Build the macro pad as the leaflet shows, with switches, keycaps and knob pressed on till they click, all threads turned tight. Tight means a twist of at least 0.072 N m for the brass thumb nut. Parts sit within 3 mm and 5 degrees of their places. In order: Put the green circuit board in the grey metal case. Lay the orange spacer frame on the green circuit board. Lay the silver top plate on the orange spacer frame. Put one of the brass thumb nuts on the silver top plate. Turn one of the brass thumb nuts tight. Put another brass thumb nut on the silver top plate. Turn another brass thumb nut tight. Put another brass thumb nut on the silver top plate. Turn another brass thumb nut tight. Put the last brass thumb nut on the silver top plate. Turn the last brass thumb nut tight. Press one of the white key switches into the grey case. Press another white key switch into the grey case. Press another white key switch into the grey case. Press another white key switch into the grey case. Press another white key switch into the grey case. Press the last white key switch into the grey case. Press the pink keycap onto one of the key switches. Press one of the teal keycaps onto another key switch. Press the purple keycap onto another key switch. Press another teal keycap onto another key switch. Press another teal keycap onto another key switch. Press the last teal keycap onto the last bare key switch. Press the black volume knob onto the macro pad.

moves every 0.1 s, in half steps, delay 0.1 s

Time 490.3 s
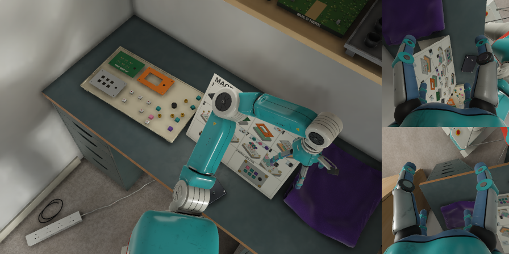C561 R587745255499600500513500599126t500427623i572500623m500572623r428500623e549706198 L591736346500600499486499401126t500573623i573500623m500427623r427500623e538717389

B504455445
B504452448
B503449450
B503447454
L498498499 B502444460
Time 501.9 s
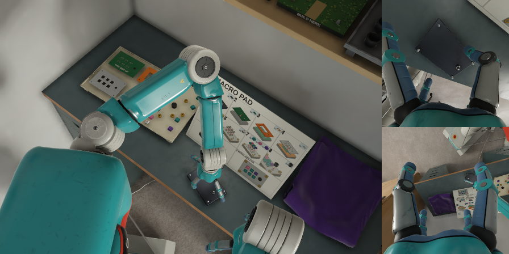C561 R532677276499600500514500599126t500427623i572500623m500572623r428500623e497655222 L525793357499600500584501555089t500551623i596500608m500449623r404500608e512681398

R498484499e500486500 Le503494497
R498486499e500490500 L498496499
R498488499e500492500 L498494499
hold
hold
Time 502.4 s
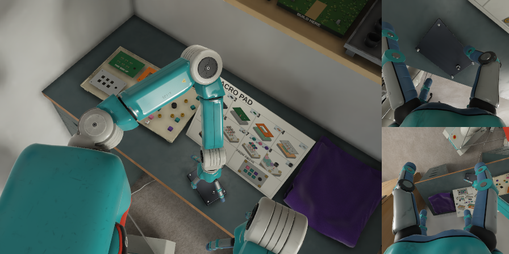C561 R532674276499600500514500599126t500427623i572500623m500572623r428500623e497653222 L525792357499600500584501555089t500551623i596500608m500449623r404500608e512680398

R497496501
hold
hold
L498498499501502498500
R497496501 B500500502
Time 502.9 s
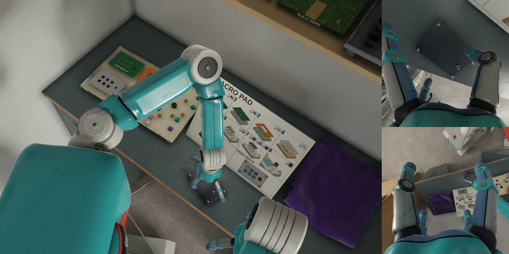C561 R532674276499600500514500599126t500427623i572500623m500572623r428500623e497652222 L525792357499600500584501555089t500551623i596500608m500449623r404500608e512680398

R499496504 L499496497 B501500505
R498496506500498500500 L499496496 B501500508
R498496508 L499496496 B502500510
R497496510500498500500 L497496495500502500500 B502501512
R499498510500498500500 L501496492500504500500 B502501514
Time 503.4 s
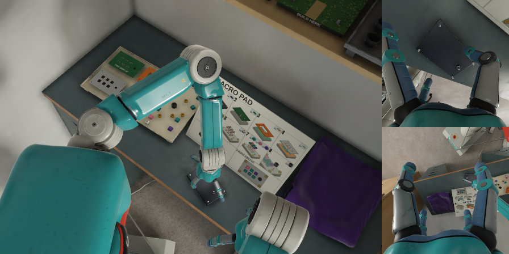C561 R533674278499600500511500599126t500427623i572500623m500572623r428500623e498652224 L524792357500600500583500555089t500551623i596500608m500449623r404500608e511680398

R499498510500498500500 L504498489500504500500 B503502516
R498496508 L505498485500506500500 B503502517
R498498506500498500500 L507498483500506500500 B503503518
R498498506 L508496482500506500500 B504504519
R498496508 L509496480498508499500 B504505519
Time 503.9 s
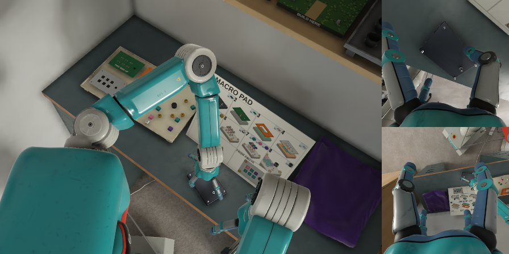C561 R535674286499600500503500600126t500427623i572500623m500572623r428500623e503652230 L523792359500600500582500557089t500551623i596500608m500449623r404500608e508681400

R499496508 L511498478498508499500 B504506519
R498498506 L512498476500508500500 B504506521
R496498507501498498500 L512498476500508500500 B504507521
R496496505 L512496475500510500500 B504508522
R496496507 L510496476500510500500 B505509523
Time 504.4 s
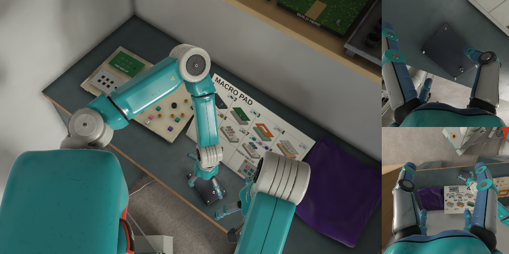C561 R537674295499600500494500600126t500427623i572500623m500572623r428500623e508652237 L522792359500600500582500557089t500551623i596500608m500449623r404500608e504682400

R498496508 L512496476500508500500 B506510522
R498498506 L514498475500508500500e519498473 B506511521
L515498473500510500500e519500473 B505512519
L513498471500512500500 B505513520
R495496503 L510496474501510498500 B505514521
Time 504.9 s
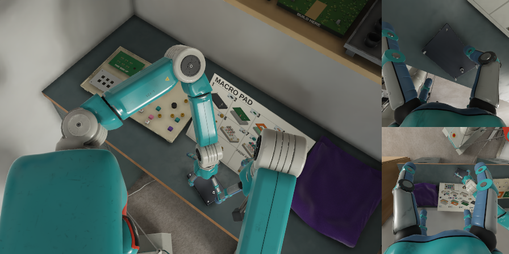C561 R538674305499600500485500599126t500427623i572500623m500572623r428500623e515652244 L522792359500600500582501557089t500551623i596500608m500449623r404500608e501682399

L511496478500508500500 B504515518
L514498477500508500500 B504516517
R496496499500502500500 L512498476500508500500 B504517518
L509498480500508500500 B503518514
R498498499 L510496480500508500500 B503518512
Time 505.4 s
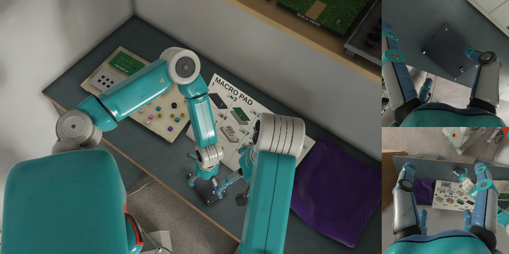C561 R538674313499600500477499597126t500427623i572500623m500572623r428500623e520652251 L522792359500600500582500557089t500551623i596500608m500449623r404500608e498683399

L510496482501506498500 B503519514
R498498499500502500500 L509496486501504498500 B502520510
R501498498 L509498486500506500500 B501520507
R497496495500502500500 L506496487 B501520509
R497496497 L501498492500502500500 B501521508
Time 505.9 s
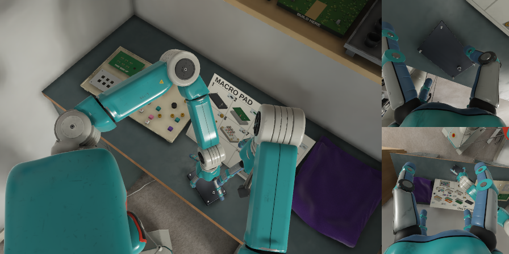C561 R539674317499600500475500597126t500427623i572500623m500572623r428500623e523652254 L524792357500600500584500555089t500551623i596500608m500449623r404500608e497684397

R498498499 L501498496500502500500
R499498496500502500500 L504498495
L504496495500502500500
R500496494 L501496496
L501498498
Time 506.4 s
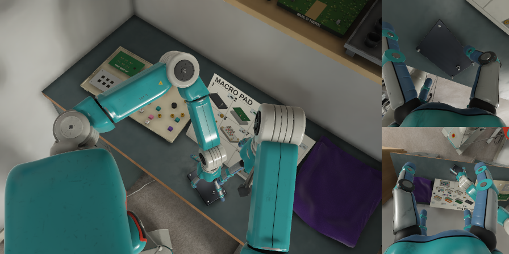C561 R539674317499600500475500597126t500427623i572500623m500572623r428500623e524652254 L525792357500600500584500555089t500551623i596500608m500449623r404500608e497685397

hold
hold
hold
hold
Le495508509 B500500500
Le486530525
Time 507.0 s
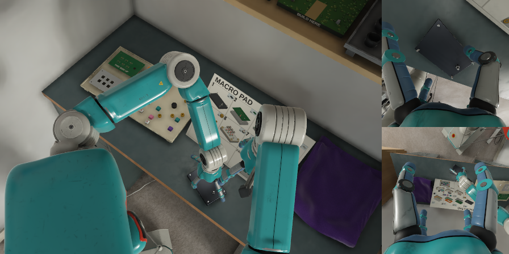C561 R539674316499600500475500597126t500427623i572500623m500572623r428500623e524652254 L525792357500600500584500555089t500551623i596500608m500449623r404500608e498685397

Re500500500 Le475548538
Le473554538
Le473556533
Le472560529
Le468562528
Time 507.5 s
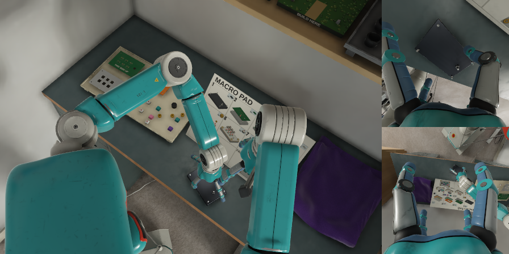C561 R539674316499600500475500597126t500427623i572500623m500572623r428500623e524652254 L525792357500600500584500554089t500551623i596500608m500449623r404500608e492696405

Le471562520
Le472558516
Le472564510
Le470566507
Le472564502
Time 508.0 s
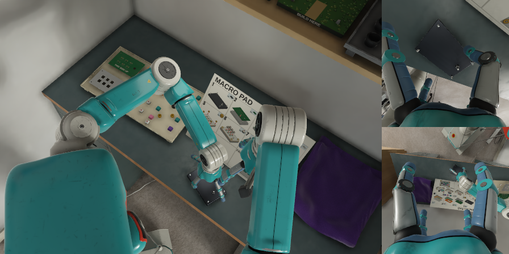C561 R539674316499600500475500597126t500427623i572500623m500572623r428500623e524652254 L525792357500600500584500554089t500551623i596500608m500449623r404500608e482716411

Le471562497
Le478546495
hold
hold
hold
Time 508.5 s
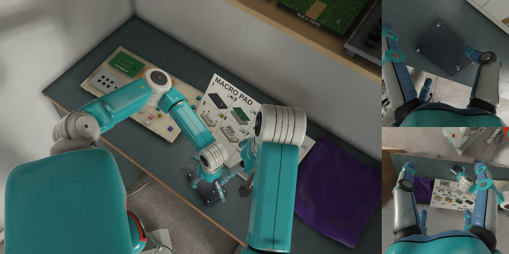C561 R539674316499600500475500597126t500427623i572500623m500572623r428500623e524652254 L525792357500600500584500554089t500551623i596500608m500449623r404500608e478725410

L497480501500498500500
L492462506
L470448522500496500500
L446448544500494500500
L420464567500492500500
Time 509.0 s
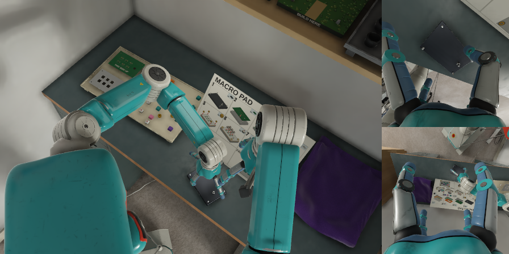C561 R540674316499600500475500597126t500427623i572500623m500572623r428500623e524652254 L521784360500600500583500556089t500551623i596500608m500449623r404500608e473719416

L403482581500490500500
L397494587500490500500
L398498591500490500500
L403498593500492500500
L408496597500492500500
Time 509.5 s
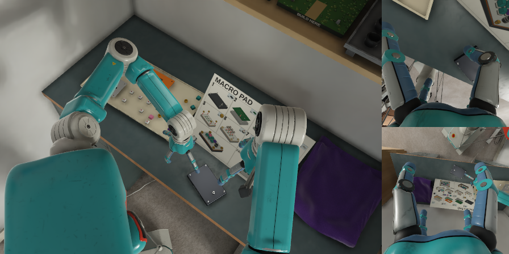C561 R539674316499600500475500597126t500427623i572500623m500572623r428500623e524652254 L498782380500600500578500563089t500551623i596500608m500449623r404500608e448709429

L415496603499492502500
L421498609499490502500
L428498614502490501500
L432496617502490501500
L435496620500490500500
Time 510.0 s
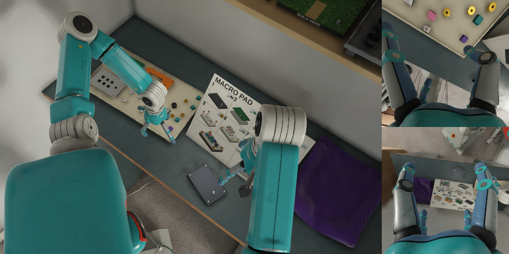C561 R539674316499600500475500597126t500427623i572500623m500572623r428500623e524652254 L476782408500600500572500569089t500551623i596500608m500449623r404500608e422685430

L439498619500492500500
L445498621500492500500
L446498624500492500500
L448498624500492500500
L450496625500490500500
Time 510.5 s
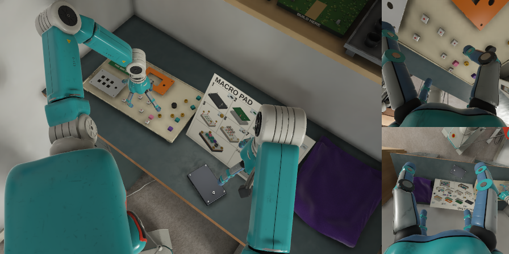C561 R539674316499600500475500597126t500427623i572500623m500572623r428500623e524652254 L461781441500600500566500575089t500551623i596500608m500449623r404500608e415673426

L453498623500490500500
L454498624500492500500
L454498624500492500500
L456498618500492500500
L462498601502494501500e527564515
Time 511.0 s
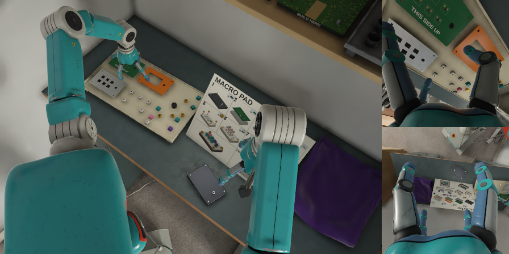C561 R539674316499600500475500597126t500427623i572500623m500572623r428500623e524652253 L448781475500600500559500581089t500551623i596500608m500449623r404500608e416681429

L468500582502494501500e530564512
L475500572e537570510
L477506560502496501500e539578502
L484512543
L488510524
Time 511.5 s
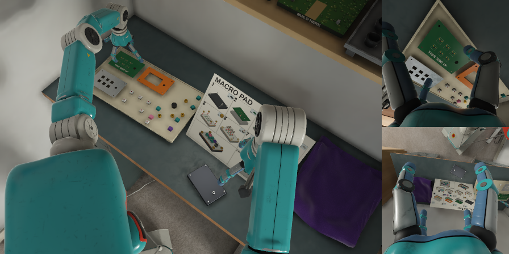C561 R539674316499600500475500597126t500427623i572500623m500572623r428500623e524652254 L440783496500600500555500583089t500551623i596500608m500449623r404500608e425701431

hold
hold
hold
hold
hold
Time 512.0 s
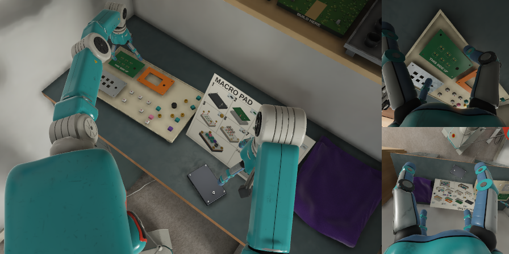C561 R539674316499600500475500597126t500427623i572500623m500572623r428500623e524652254 L439784499500600500555500584089t500551623i596500608m500449623r404500608e429708431

R498500499 L498496499
R498508499e500510500 Le493496502
R498516499e502518501 Le491496503
R500522500e502526501 L500496500e489498503
R500526500e503530499 Le489498503
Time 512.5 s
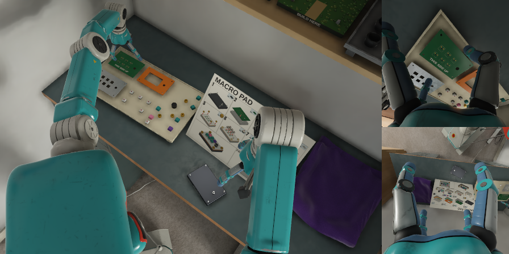C561 R539676316499600500475500597126t500427623i572500623m500572623r428500623e524654254 L439784499500600500555500584089t500551623i596500608m500449623r404500608e428708431

R499534497e503538499 Le489502501
R498536499e503540499 Le489504501
R498536499e504540501 Le490506499
R498534499e504538499 L498496499e492506499
R498532499e504536499 Le494508498
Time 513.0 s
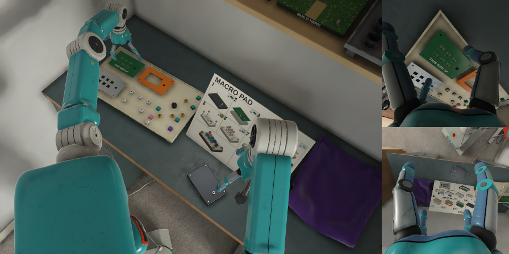C561 R539685317499600500475500597126t500427623i572500623m500572623r428500623e525664253 L439784500500600501555500584089t500551623i596500608m500449623r404500608e425708432

R498528499e504530499 L498498499e496510499
R498522499e503526499 Le496510499
R498514499e503518499
Re502510501 L498498499
hold
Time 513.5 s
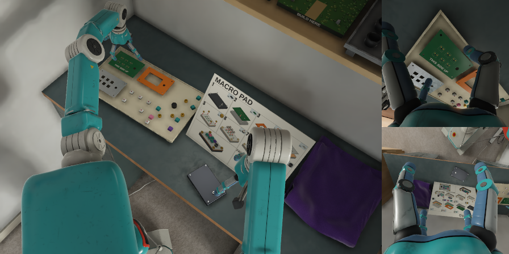C561 R539693316499600500475500597126t500427623i572500623m500572623r428500623e526671253 L439784499500600500555500584089t500551623i596500608m500449623r404500608e424710431

hold
hold
L500502500
hold
hold
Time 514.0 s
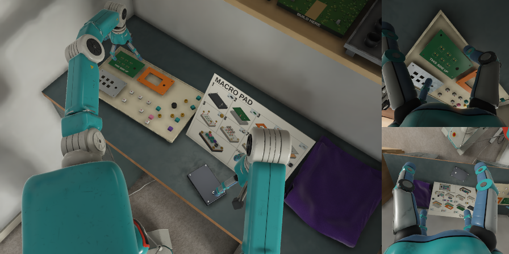C561 R539693316499600500475500597126t500427623i572500623m500572623r428500623e526672253 L439784499500600500555500584089t500551623i596500608m500449623r404500608e424710431

hold
hold
hold
L502508494
L504522487
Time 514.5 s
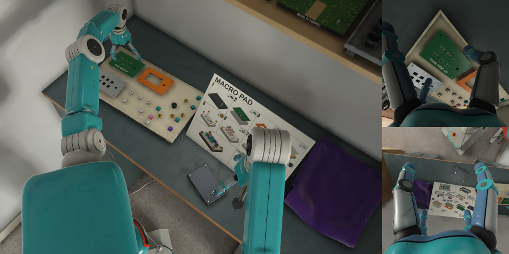C561 R539693316499600500475500597126t500427623i572500623m500572623r428500623e526672253 L439785499500600500555500584089t500551623i596500608m500449623r404500608e424711431

L509538480501502498500
R498498499 L511548478503502497500
L507544483
L503534490
L501526496
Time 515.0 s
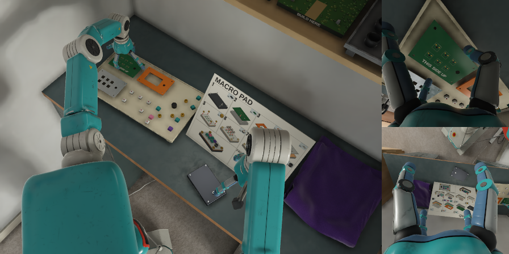C561 R539693316499600500475500597126t500427623i572500623m500572623r428500623e526672253 L441795495501600502556498583089t500551623i596500608m500449623r404500608e422710431

L501520498
L500510500
hold
hold
Lt500495500m500504500
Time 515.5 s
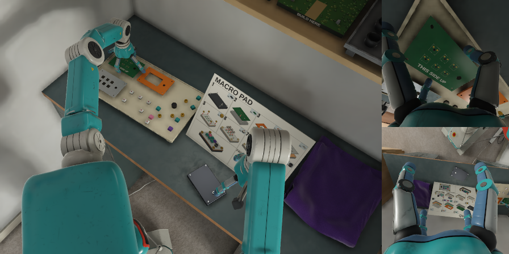C561 R539693316499600500475500597126t500427623i572500623m500572623r428500623e526672253 L441800495501600502556498583089t500551623i596500608m500449623r404500608e423713431

Lt500487496m500512497
Lt500488496m500512496
Lt500501501m500504501
Lt500501502i496500503m500504502r504500503
Li495500504r505500504
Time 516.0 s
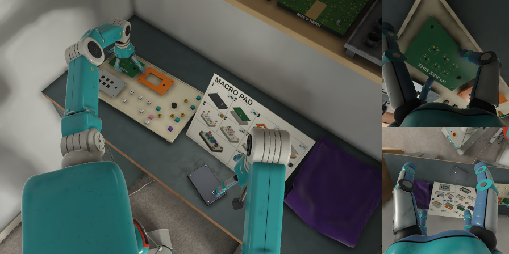C561 R539693316499600500475500597126t500427623i572500623m500572623r428500623e526672253 L441799495501600502556498583076t500544622i596500609m500456621r404500609e423713431

Lt500490499i495500504m500512498r505500504
L500496500i495500504m500512498r505500504
L500486500i495500504r505500504
L499472502i494500504r506500504
L498462499500500500500i494500504r506500504
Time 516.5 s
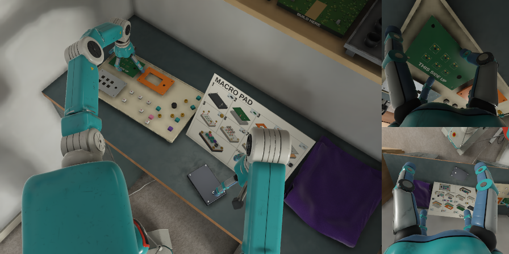C561 R539693317499600500475500597126t500427623i572500623m500572623r428500623e526672253 L441798495501600501556498583073t500543623i589500614m500457622r411500614e423712431

L498460499i494500504r506500504
L500462500i494500503r506500503
L500474500
hold
L498498499i498500501r502500501
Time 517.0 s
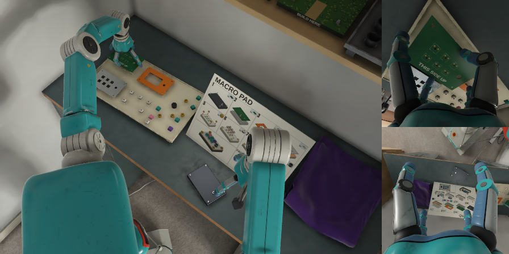C561 R539693316499600500475500597126t500427623i572500623m500572623r428500623e526672253 L442789495501600501556498583073t500543623i580500619m500457622r420500619e421707430

hold
hold
L503488490
L508482475500502500500
L519482445500506500500
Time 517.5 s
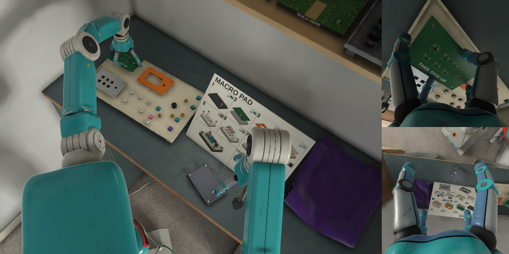C561 R539693317499600500475500597126t500427623i572500623m500572623r428500623e526672253 L442789494501600501556498583073t500543623i579500620m500457622r421500620e421706430

L533486416500508500500
L541492396500510500500
L544496386500510500500
L546498382498510499500
L548498381498510499500
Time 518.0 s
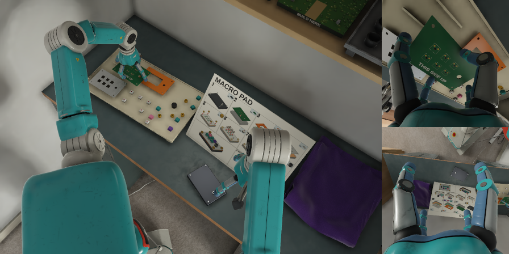C561 R539693316499600500475500597126t500427623i572500623m500572623r428500623e526672253 L451786472501600502561498579073t500543623i579500620m500457622r421500620e415689425

L546498382497510501500
L546500382497512501500e494488492
L547500385498512499500
L549498383498510499500
L549498385498508499500
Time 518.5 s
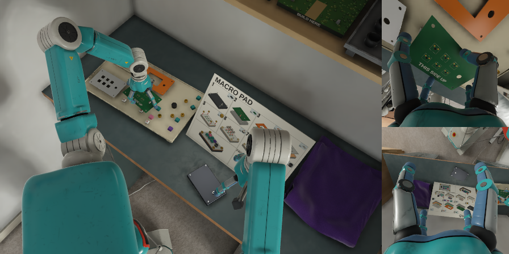C561 R539693316499600500475500597126t500427623i572500623m500572623r428500623e526672253 L464787441501600501569499572073t500543623i579500620m500457622r421500620e414683421

L551498386500510500500
L553498387500510500500
L554498389498510499500
L558498388498510499500
L562498392498510499500
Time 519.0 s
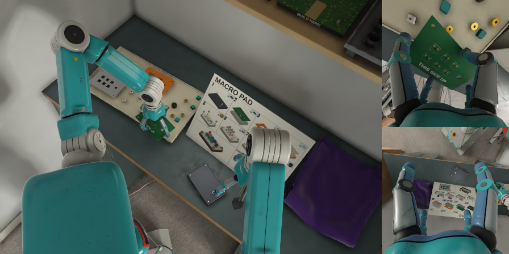C561 R539693316499600500475500597126t500427623i572500623m500572623r428500623e526672253 L478786410501600500576499565073t500543623i579500620m500457622r421500620e419693427

L567498395500508500500e589610524
L572498397500510500500
L578500401500510500500
L576508407498510499500
L565524422498510499500
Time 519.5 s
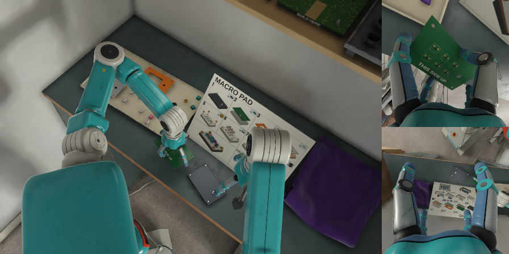C561 R539693316499600500475500597126t500427623i572500623m500572623r428500623e526672253 L497787382500600500582500558073t500543623i579500620m500457622r421500620e444722431

L548540440500508500500
L525542466500504500500
L508534488
L499520497
L498506499
